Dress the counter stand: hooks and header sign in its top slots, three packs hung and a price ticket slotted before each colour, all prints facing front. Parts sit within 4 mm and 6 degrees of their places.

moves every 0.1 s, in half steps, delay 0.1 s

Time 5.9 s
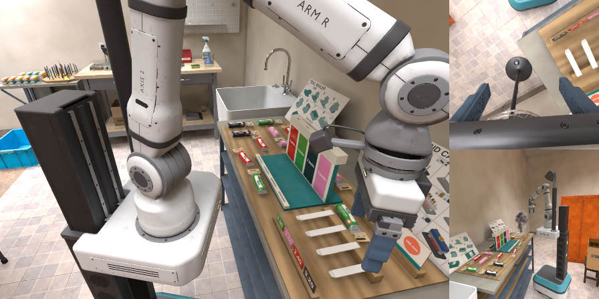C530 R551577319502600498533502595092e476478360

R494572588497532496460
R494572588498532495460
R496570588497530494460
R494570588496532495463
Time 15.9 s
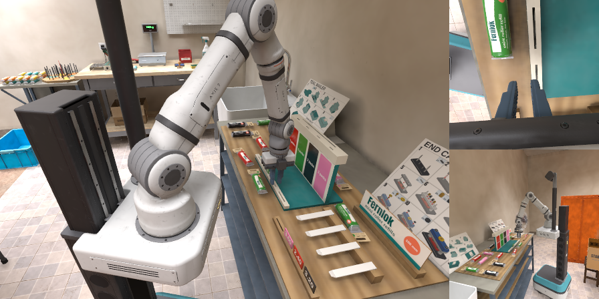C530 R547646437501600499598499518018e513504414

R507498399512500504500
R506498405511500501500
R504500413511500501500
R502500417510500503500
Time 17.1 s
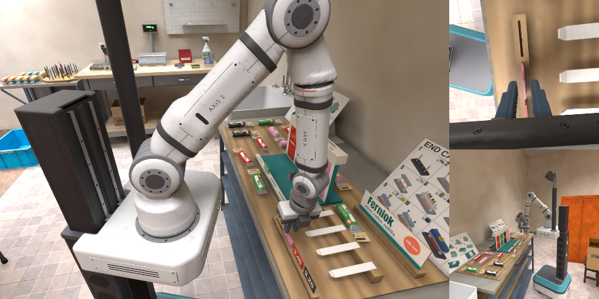C530 R549650385496598521598500518018e527502373

hold
hold
R501514503
R500526504
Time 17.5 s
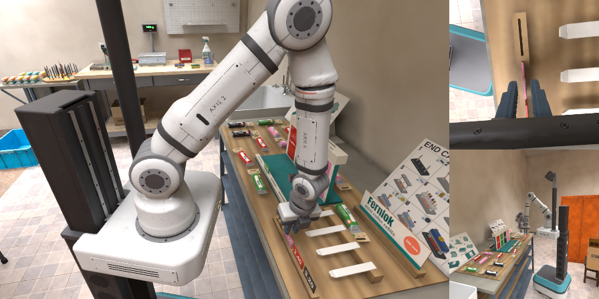C530 R549651385496598521598500518018e528503372

R499532502
R500532500
R500528500
R500522500
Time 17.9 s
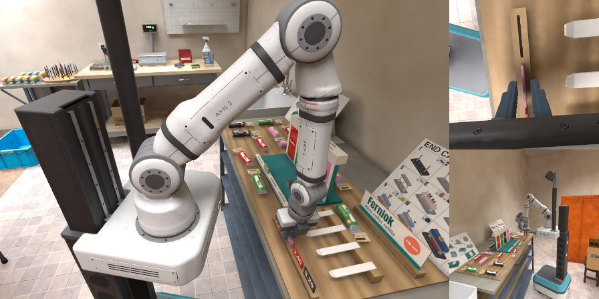C530 R549658386496598521598500518018e533508373

R500512500
R500506500
hold
hold
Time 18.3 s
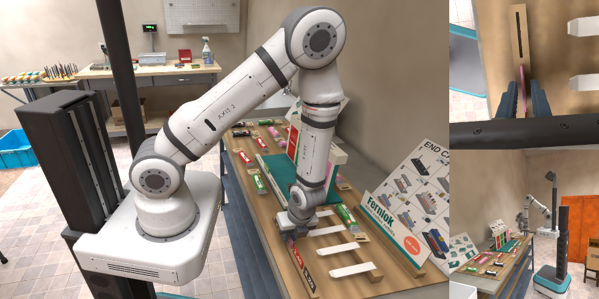C530 R549660386496598521598500518018e536510373

hold
R498500499500500500482
hold
hold
hold
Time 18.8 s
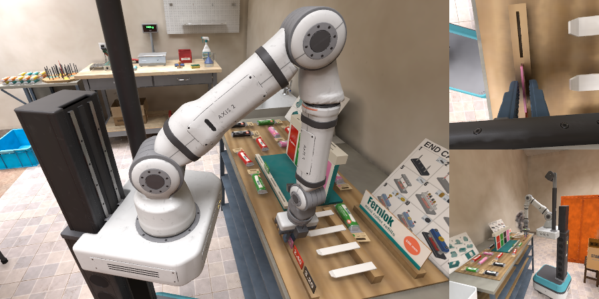C530 R549660386496598521598500518009e536511373

hold
hold
hold
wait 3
R500482500
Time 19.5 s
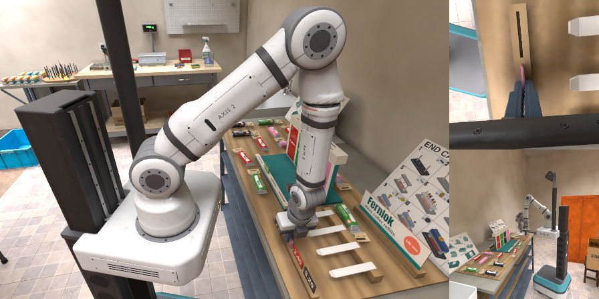C530 R549660386496598521598500518002e536511373

R501462503
R500444513
R502436530
R504448559
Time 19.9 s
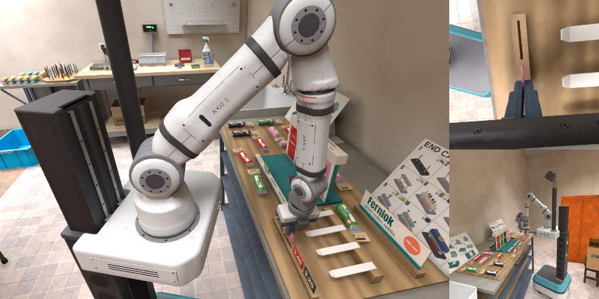C530 R549652387497598521598500518002e530505374

R507466583
R509484601
R511492606
R510496608
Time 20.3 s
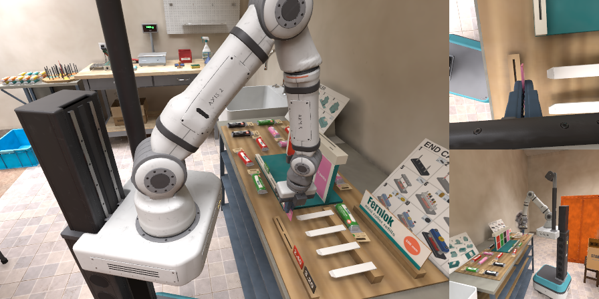C530 R550645405496598520598500518002e523500384

R510498608
R511502606
R510506599
R508518570
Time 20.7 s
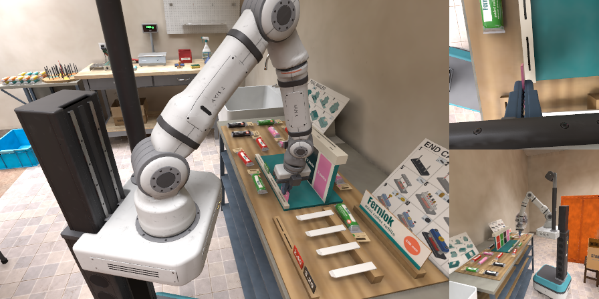C530 R553645428496598520598500518002e521502398

R503528540
R503522515
hold
hold
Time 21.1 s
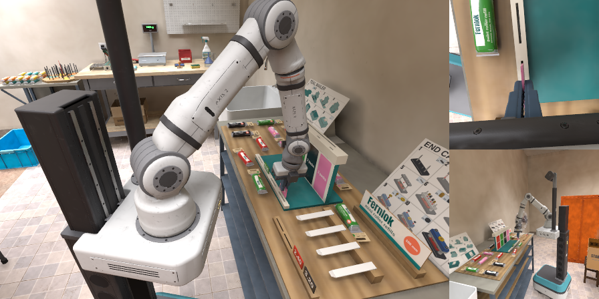C530 R554650436496598521598500518002e523507405

hold
hold
R497512501
R496524503
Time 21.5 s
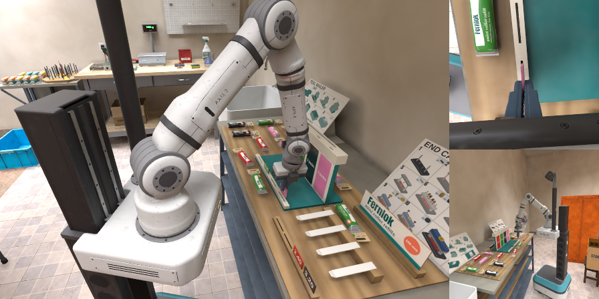C530 R554650436496598521598500518002e523507405

R498526504
R499522502
R498516499
R500512500
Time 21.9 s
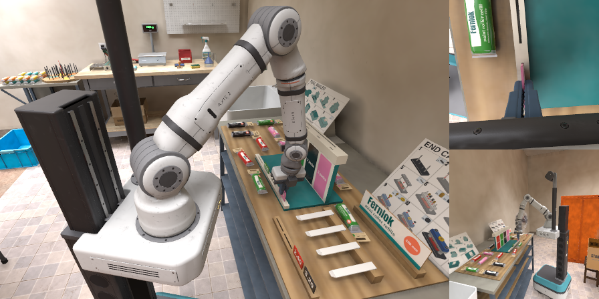C530 R553655436496598521598500518002e525510407

R500506500
hold
hold
R500504500
R500510500
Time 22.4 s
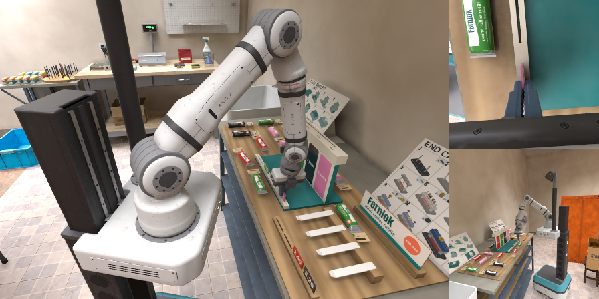C530 R553656436496598521598500518002e526512407

hold
R500502500
hold
hold
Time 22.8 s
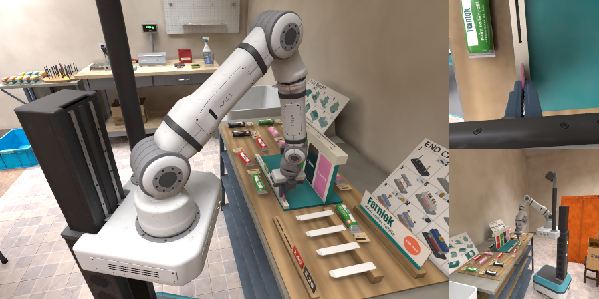C530 R553657436496598521598500518002e527513408

R502502501500500500513
hold
hold
hold
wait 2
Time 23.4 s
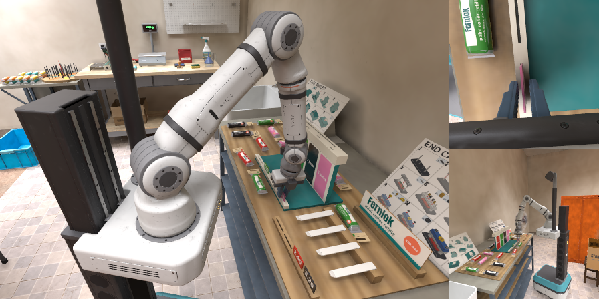C530 R553658436496598521598500518015e527513408

hold
hold
R498476499
R498454495500500500503
R498444470
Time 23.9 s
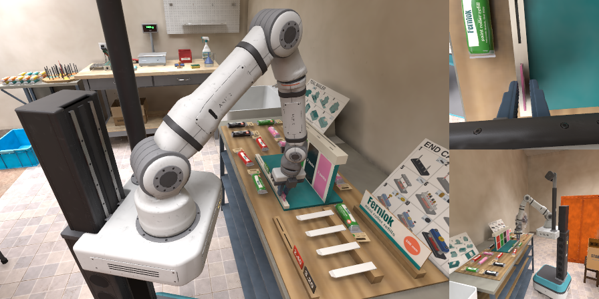C530 R553655436496598521598500518015e526512407

R499450438
R499468413
R498488399
R497498392
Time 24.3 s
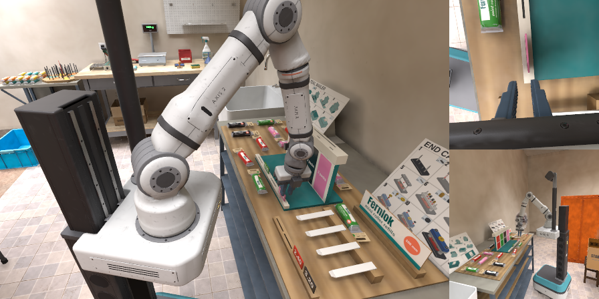C530 R553646422496598521598500518018e522503398

R498500390
R497500392
R496500393
R497498392
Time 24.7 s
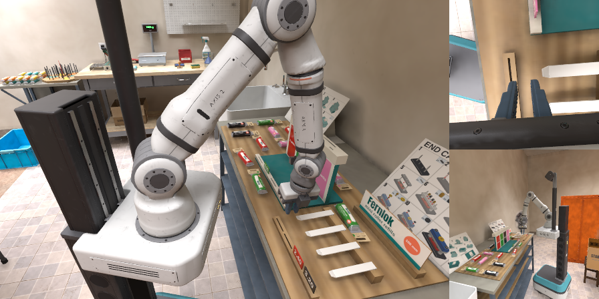C530 R552646399496598521598500518018e524500383

R497500392
R499502393
R499508402
R498520428
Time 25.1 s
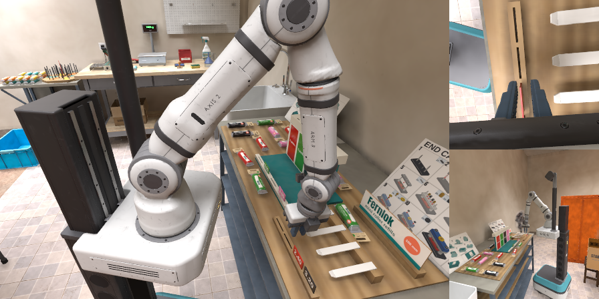C530 R552646376496598521598500518018e525500368

R499530459
R501524482
hold
R500500500498500499500
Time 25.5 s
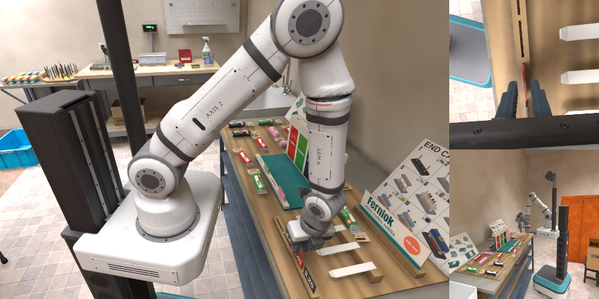C530 R552651368496598521598500518018e528503360

hold
R499502502
R500518500
R502534501
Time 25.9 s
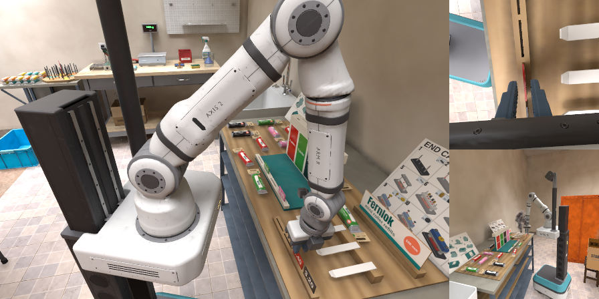C530 R551651369496598520598500518018e528503360

R502542501
R500540500
R498526499
hold
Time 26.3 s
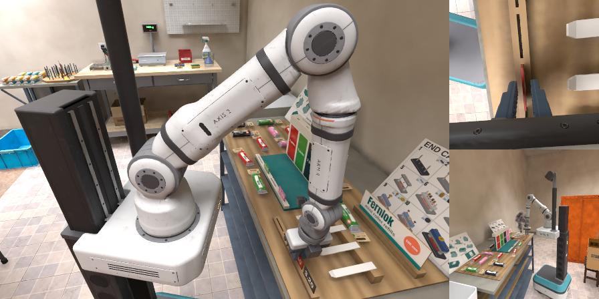C530 R552659369496598520598500518018e535510359

hold
R500500500
R500500500500500500482
hold
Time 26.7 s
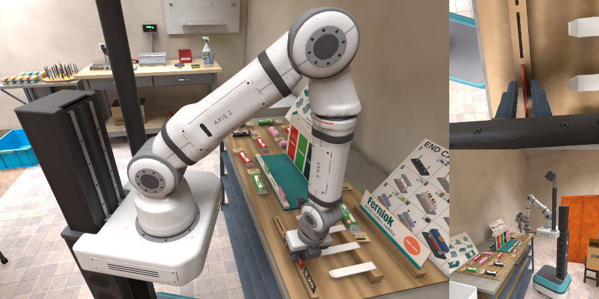C530 R552660369497598520598500518018e536511359

hold
hold
hold
hold
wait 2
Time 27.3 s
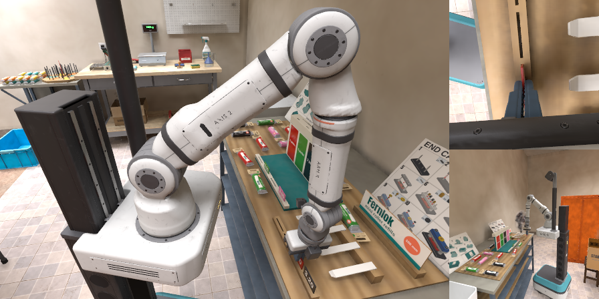C530 R552660369496598520598500518002e536511359

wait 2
R500476500
R501448503
R499422511
R495412527
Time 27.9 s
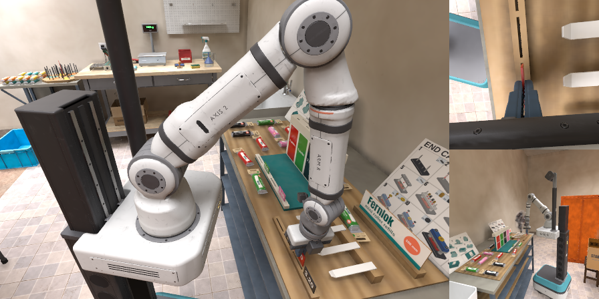C530 R552653369497598520598500518002e532507360

R493430560
R491458593
R490480611
R491492613
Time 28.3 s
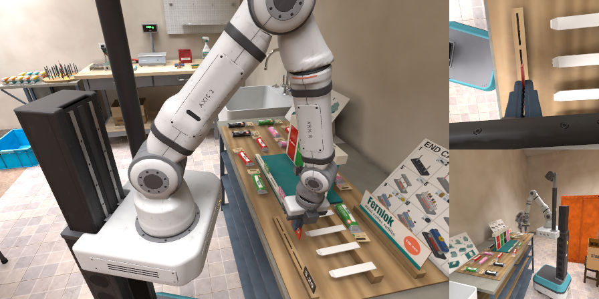C530 R550640383496598520598500518002e520496369

R491496613
R490500615
R490500615
R490500615
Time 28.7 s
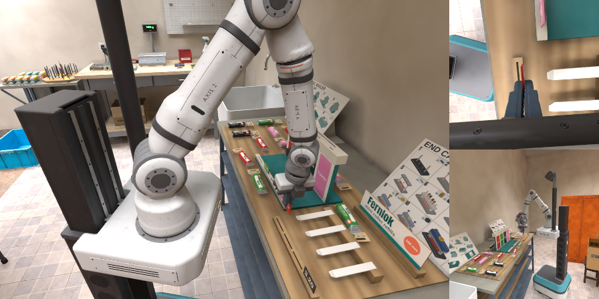C530 R548640407496598520598500518002e517495384

R492500616
R492500616
R492500616
R492500616
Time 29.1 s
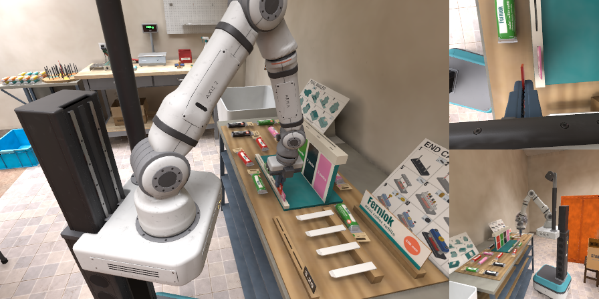C530 R546640432496598520598500518002e514497398

R490500615
R490500615
R490500615
R492500616
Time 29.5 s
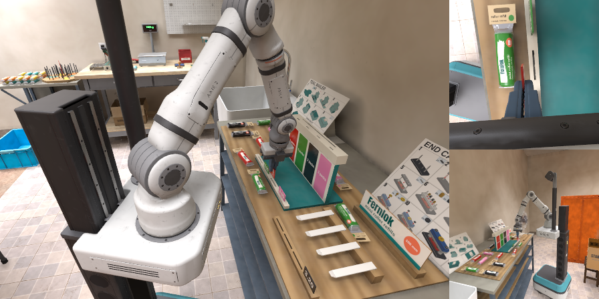C530 R544640456496598520598500518002e511501412

R492500616
R490500615
R488500614
R489504612
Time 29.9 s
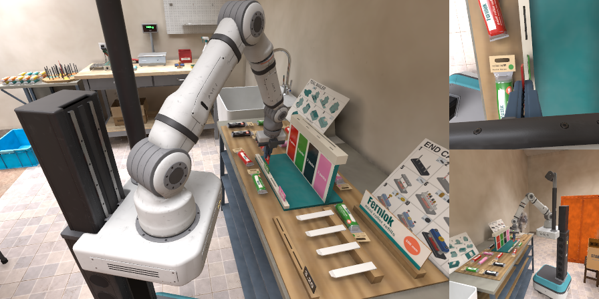C530 R543640480496598520598500518002e508507424

R491516609
R492530595
R496544559
R499548520
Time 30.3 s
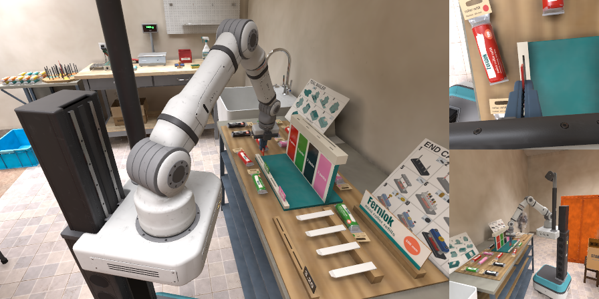C530 R541644502496598519598500518002e506518436

R501532498
hold
hold
hold
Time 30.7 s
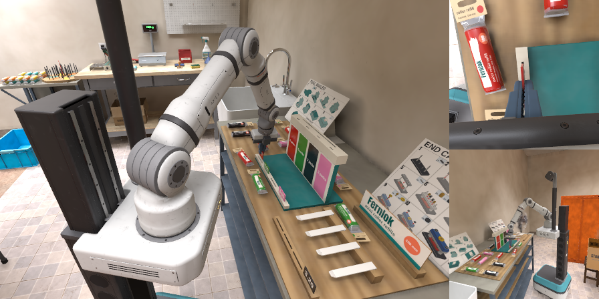C530 R541650502496598520598500518002e508523439

R500512500
R499524502
R499526502
R500520500
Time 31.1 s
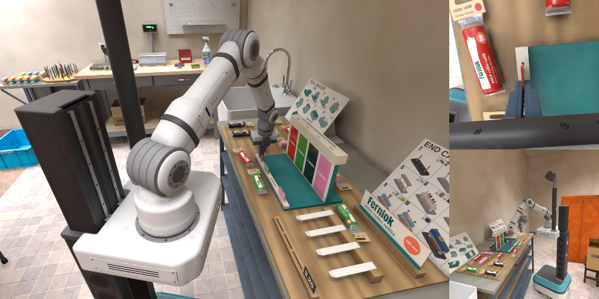C530 R541653503496598520598500518002e508524440

R500514500
R500512500
hold
R500502500
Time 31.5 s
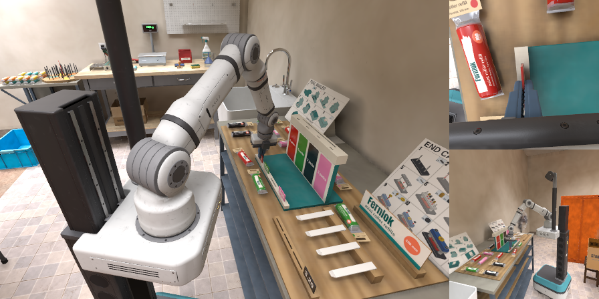C530 R541656503496598520598500518002e509527441

hold
hold
hold
R500506500
